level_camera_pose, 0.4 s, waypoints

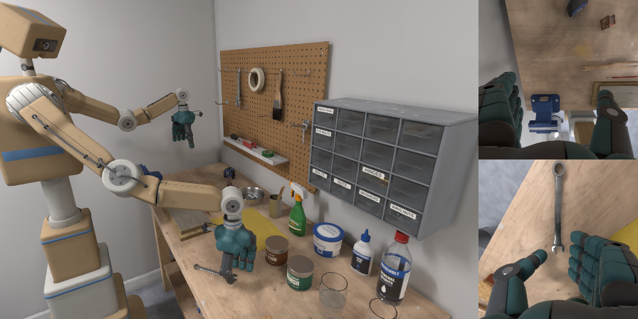R -31 675 735, 0 100 -1, 37 1 93, 45, tips 0 -37 181, 43 34 183, 14 34 183, -14 34 183, -43 34 183. L -326 443 1540, 0 100 0, 49 0 -87, 156, tips 0 97 180, 43 -93 183, 14 -93 183, -14 -93 183, -43 -93 183. Camera 715, -1 35 94, 100 2 0
R492669434500600499537501593045t500500500i500500500m500500500r500500500l500500500 L419611635500600500549500413156t500500500i500500500m500500500r500500500l500500500

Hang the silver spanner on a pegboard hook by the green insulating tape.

R492672433501600498538501593045t500499500i500501500m500501501r500501501l500501501
